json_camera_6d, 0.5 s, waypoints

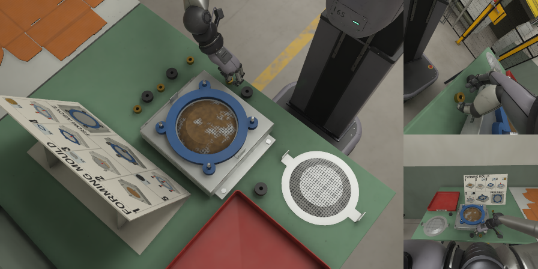R 77 -165 1111, 3 40 92, 77 58 -28, 33, tips 13 17 104, 21 63 105, 5 63 105, -8 35 49. Base. Camera 991, -3 -39 -92
{"arm": {"position": [0.077, -0.165, 1.111], "rotation": [0.639, -0.714, 0.286, 0.768, 0.577, -0.276], "gripper": 0.033, "thumb": [0.013, 0.017, 0.104], "index": [0.021, 0.063, 0.105], "middle": [0.005, 0.063, 0.105], "ring": [-0.008, 0.035, 0.049]}, "base": [0.000, 0.000, 0.000]}

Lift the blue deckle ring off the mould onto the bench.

{"arm": {"position": [0.094, -0.131, 0.997], "rotation": [0.285, -0.885, 0.367, 0.958, 0.251, -0.137], "gripper": 0.056, "thumb": [0.013, 0.005, 0.104], "index": [0.020, 0.074, 0.105], "middle": [0.006, 0.074, 0.105], "ring": [-0.008, 0.033, 0.055]}, "base": [0.000, 0.000, 0.000]}
